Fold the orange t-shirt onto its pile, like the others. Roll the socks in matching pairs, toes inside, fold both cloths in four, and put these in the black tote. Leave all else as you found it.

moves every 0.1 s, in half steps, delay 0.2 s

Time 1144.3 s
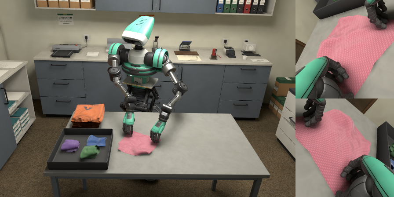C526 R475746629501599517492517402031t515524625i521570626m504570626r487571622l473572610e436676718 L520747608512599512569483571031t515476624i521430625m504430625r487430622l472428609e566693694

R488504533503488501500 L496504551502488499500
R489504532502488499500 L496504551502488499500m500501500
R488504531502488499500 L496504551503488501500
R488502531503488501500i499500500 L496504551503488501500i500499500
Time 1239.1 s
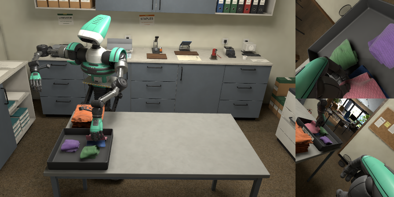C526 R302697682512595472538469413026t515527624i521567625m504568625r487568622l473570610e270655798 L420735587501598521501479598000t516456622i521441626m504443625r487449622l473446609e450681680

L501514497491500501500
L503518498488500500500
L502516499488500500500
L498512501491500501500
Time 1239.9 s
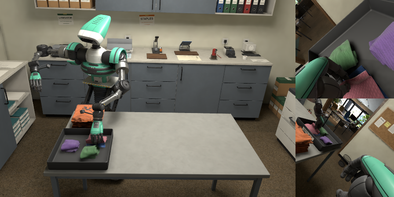C526 R302697682512595472538469413026t515527624i521567625m504568625r487568622l473570610e270655798 L420741585500600509500491600000t516456622i521441626m504443625r487449622l473446609e455688683

hold
L500498500499500498500
L500498500497500499500t502479490i499517493r500499500
L501498497496500500500t500492497i499510497m501503499r500496500l499497500
L501498494491500501500t499506501i500501499m500498500r500492500l499493500
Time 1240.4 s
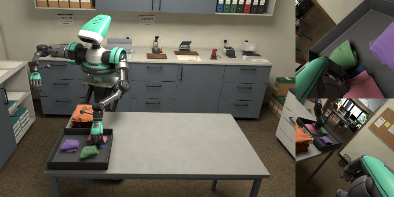C526 R301697682512595472538469413026t515527624i521567625m504568625r487568622l473570610e270655798 L420741585501600508500492600000t516456622i521441626m504443625r487449622l473446609e455688683

L500496493488500500500t499509502i499500499l500494500
L500496493488500500500t499515502i500494500m500493500r500492500l500492500
L499498491488500500500t499510501i500497500m500497500r500497500l500497500
L501502490484500500500t500507500i500494500m500495500r500494500l500494500
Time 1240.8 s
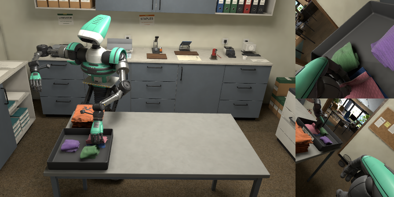C526 R302697682512595472538469413026t515527624i521567625m504568625r487568622l473570610e270655798 L420740584500600502500498600006t515463624i521442625m504441625r487441622l472440609e457689684

L501502490478500499500t500502500i500497500e523512511
L502506492474500500500
L501508494472500501500
L500508496477500500500
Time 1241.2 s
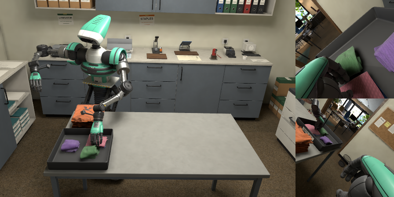C526 R301697682512595472538469413026t515527624i521567625m504568625r487568622l473570610e270655798 L420741581501599488501512599021t515471624i521435625m504436625r487435622l472434609e460691686

L500506496486500499500
hold
L500502500498500501500
L500500500
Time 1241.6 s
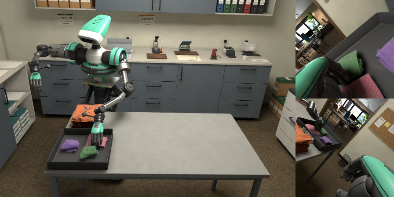C526 R302697682512595472538469413026t515527624i521567625m504568625r487568622l473570610e270655798 L421742580500597475501525597021t515471625i521435625m504435625r487434622l472433609e463695689

hold
hold
hold
L502500499
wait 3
L501492502502500499500m500499500l500499500
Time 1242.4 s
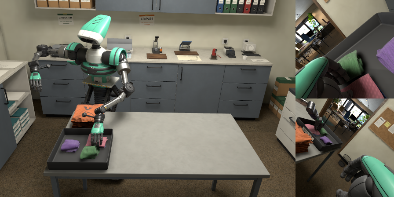C526 R301697682512595472538469413026t515527624i521567625m504568625r487568622l473570610e270655798 L421742579500597474501526597021t515471625i521435625m504435625r487434622l472433609e463695689

L501482502t500502500i500498500m500498500r500499500l500498500
L501470502504500500500
L500464504507500500500i500498500m500498500r500498500l500498500
L501456506507502500500t500502500i500498500r500498500l500498500
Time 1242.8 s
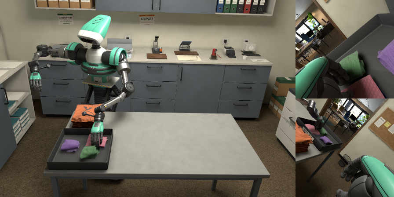C526 R301697682512595472538469413026t515527624i521567625m504568625r487568622l473570610e270655798 L421740580500597475501525597023t515472625i521434625m504434625r487434622l472432609e464695689

L504450510507504500500t500502500i500498500m500498500r500497500l500498500
L511442519506506499500t500503500i500498500m500498500l500497500
L517438527506508499500m500498500
L524434535506508501500t500503500i500497500m500497500r500498500l500497500
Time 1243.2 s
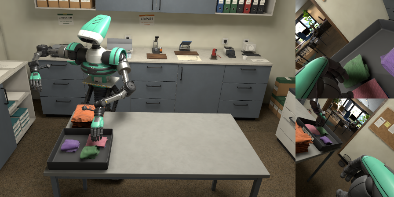C526 R301697682512595472538469413026t515527624i521567625m504568625r487568622l473570610e270655798 L421730582500598480502520598028t515474625i521432625m504432625r487431622l472430609e466692688

L528434542506508501500i500498500
L532438544506510499500t500503500i500497500m500497500r500497500l500497500e554476516
L531442547506510499500l500498500e554472516
L532448548504512500500t500503500i500497500m500497500r500497500l500497500
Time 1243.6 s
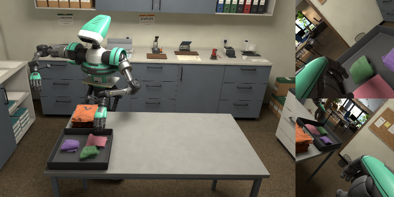C526 R302697682512595472538469413026t515527624i521567625m504568625r487568622l473570610e270655798 L426716589499599484508516598034t515477625i521429625m504429625r487429622l472426609e475689690

L532454553504512500500
L534458556504512500500t501503500i500497500m500497500r500497500l500497500
L537458560504512500500
L539462563504514500500t500503500i500497500m500498500r500497500l500498500
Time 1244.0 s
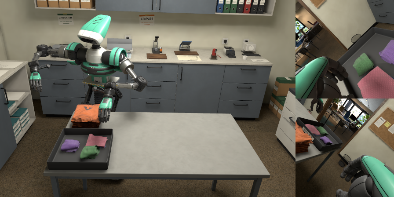C526 R302697682512595472538469413026t515527624i521567625m504568625r487568622l473570610e270655798 L433705600499599486517514598039t514480625i521426626m504426625r487426622l472423609e488684694

L537468564504514500500t500502500
L531476554503510501500t500502500m500498500l500498500
L523484538503506501500
L511492519
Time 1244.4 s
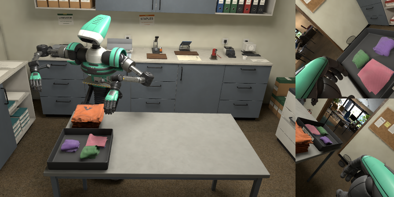C526 R302697682512595472538469413026t515527624i521567625m504568625r487568622l473570610e270655798 L441698613498599489526511596045t515483625i521423626m504423625r487423622l472421609e500677703

hold
L500500500
hold
Rt500498500i500502500m500502500r500502500l500502500 L501500502t500502500i500498500m500499500r500498500l500499500
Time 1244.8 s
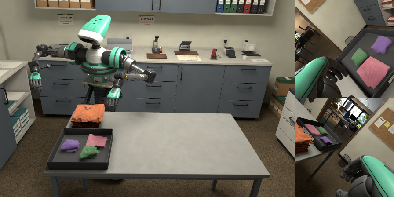C526 R301697682512595472538469413026t515527624i521567625m504568625r487568622l473570610e270655798 L443697617498599490528510596046t515484625i521423626m504422625r487422622l472420609e505672708

L505498509500502500500
R499498503t500497500i500503500m500503500r500502500l500503500 L509498515t500502500i500498500m500498500r500497500l500498500
R498496504t500496500i500504500m500504500r500504500l500504500 L514496522500504500500t500503500i500497500m500497500r501497500l500497500
R499496506t500497500i500502500m500502500r500502500l500502500 L517494527500504500500t500502500i500498500
R497496507t500494500i500506500m500506500r500506500l500506500 L517496532502504499500t500505500i500496500m501496500r500496500l501496500
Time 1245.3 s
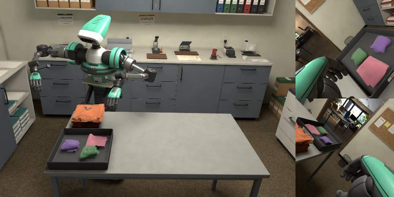C526 R301697682512595472538469413030t515525624i521569625m504570625r487570622l473572610e270655798 L444697619498599490529510595050t515486625i521421626m504421625r487420622l472419609e507670709

Rt500497500i500502500m500502500r500502500l500502500 L518496533503504501500t500502500i500498500m501498500r500498500l500498500
R498496504t500493500i500507500m500507500r500507500l500507500 L517496532503504501500t500505500i500495500m500495500r500495500l501498500
R498496504t500498500i500502500m500502500r500502500l500502499 L516494530500504500500t500502500i500498500m500498500r500498500l500498500
R496496505t500493500i500507500m500506500r500506500l500507499 L517494532500504500500t500506500i500494500m500494500r500494500l501497500
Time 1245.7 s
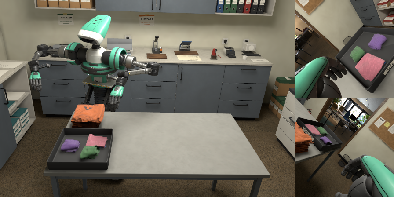C526 R301696683512595472538469413040t515519624i521575625m504575625r487575622l473577610e270655800 L448696625498600491532510594057t515489625i521417626m504417625r488416622l473414609e513657716

R496498505t500498500i500502500m500501500r500501500l500502500 L518496533503504501500t500503500i500497500m500498500r500497500l500497499
R498498504t500493500i500506500m500506500r500507500l500507500 L519496531503504501500t500506500i500494500m500494500r500494500l500494498
R498496504t500498500i500501500m500502500r500502500l500501500 L519496531502504499500t500503500i500497500m500497500r500497500l499496499
R499496506t500493500i500506500m500507500r500507500l500506500 L519494531500504500500t500506500i500494500m500494500r500494500l500495498
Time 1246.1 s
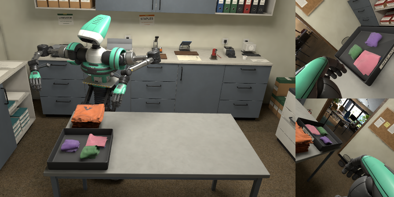C526 R300695684512595472538469413051t515514624i521580625m504580625r487580622l473583609e271655801 L452695632497600491534509593067t515494625i521412626m504412625r488411622l473411609e514637725

R497496507t501498500i500502500m500502500r500501500l500501500 L519494531500504500500t500503500i500497500m500497500r500497500l500498499
Rt501493500i500507500m500507500r500506500l501502500 L517496532502506499500t500506500i500495500m500494500r500495500l500495498
R498496504t500498500i500502500m500502500r500502499l500501500 L517496532t500503500m500497500l500497499
R498496504t500493500i500507500m500507500r500507499l500507498 L516496530502504499500t500506500i500495500m500494500r500495500l500496498
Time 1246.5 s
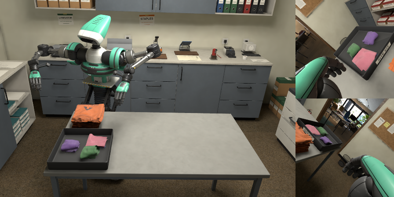C526 R300695685512595472538469413062t515508624i521585626m504585625r487586622l473587610e271655802 L456693639497600491538509592079t515500625i521406626m504406625r488405622l472405607e513627735

R498496504t500498500i500502500m500502500r500503500l499505498 L519496531502504499500t500503500m500497500
R499498506t500493500i500507500m500507500r500507500l500507497 L517494532503506501500t501505499i500496500m500495500r500495500l500496498
R497496507t500497500i500503500m500503500r500503500l500503499 L519494531i500497499m500496500r500496500
Rt500492500i500507500m500507500r500507500l500505498 L519496531500504500500t500505499i500496499m500495500r500495500l499495497
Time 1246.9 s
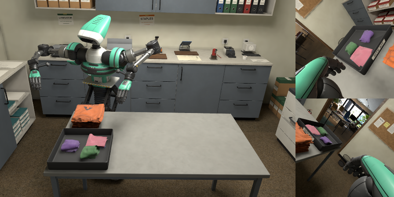C526 R299694686512595472538469413073t515503624i521591626m504591626r487592622l473592608e271655803 L460693646498600493541508591091t515506625i521400626m504401625r487400622l473402606e513623743

R498496504t500497500i500503500m500503500r500503500 L518496529500504500500t500502500i499499500m500498500r500498500
R498498504t500493500i500507500m500507500r500507500l500506497 L512496523502504499500t500503499i500495498m500497500r500497500l500497498
Rt500492499i499506500m500509500r501507500l500507496 L508498516i500497499
Ri500507499l499507496 L505500509
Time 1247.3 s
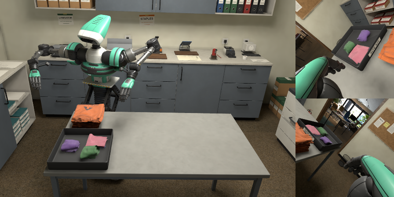C526 R299693687512595472538469413086t515496625i521598626m504597626r487598622l473597606e271655804 L464692653497600493543508590096t515511623i521397625m504396625r487395622l473399604e513622750

R500498500i500504499r500505500
hold
hold
R500500500
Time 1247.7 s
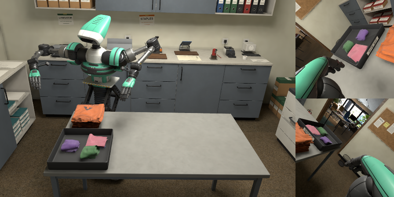C526 R299693687512595472538469413096t515489623i521605624m504606626r488605622l473601604e271655804 L465692654497600494544507590096t515512623i521394624m504394625r487393622l473398604e512622751

hold
hold
hold
hold
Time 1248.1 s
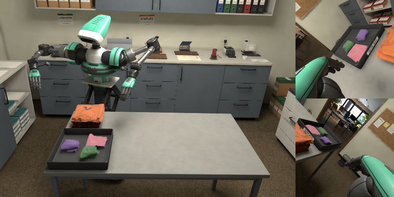C526 R299693687512595472538469413096t515488623i521606624m504606626r487607622l472602604e271655804 L465692654497600494544507590096t515512623i521394624m504394625r487393622l473398604e512622751

hold
hold
hold
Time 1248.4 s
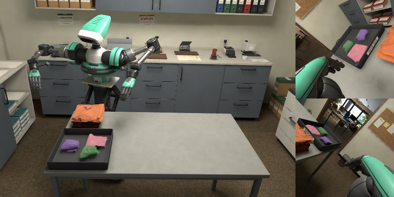C526 R299693687512595472538469413096t515488623i521606624m504606626r487607622l472602604e271655804 L465692654497600494544507590096t515512623i521394624m504394625r487393622l473398603e512622751

hold
hold
hold
hold
hold
hold
Ll499498499
done
